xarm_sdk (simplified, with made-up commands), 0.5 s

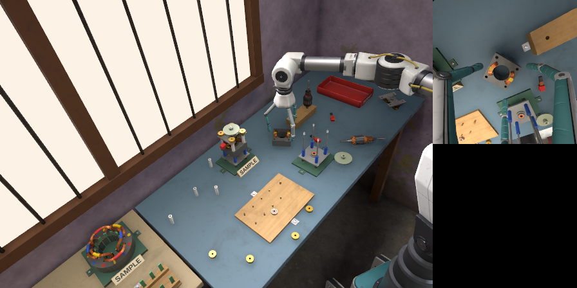R 654 136 75, -1 0 -100, -56 -83 0, 115, tips 0 -64 200, 55 31 200, -55 32 199. Base. Camera -256 657 1004, 72 -16 -68, -35 -92 -15
arm.set_servo_cartesian([654.3, 135.8, 74.9, 179.8, 0.3, -34.1])
arm.set_gripper_position(557)
arm.move_thumb(0.0, -64.0, 199.7)
arm.move_index(54.8, 31.5, 199.8)
arm.move_middle(-55.5, 32.0, 199.5)
base.move(0.0, 0.0, 0.0)

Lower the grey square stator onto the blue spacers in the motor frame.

arm.set_servo_cartesian([656.0, 135.6, 72.1, 180.1, 0.1, -34.3])
arm.set_gripper_position(560)
arm.move_thumb(0.0, -63.4, 199.7)
arm.move_index(55.2, 31.6, 199.8)
arm.move_middle(-56.0, 32.2, 199.4)
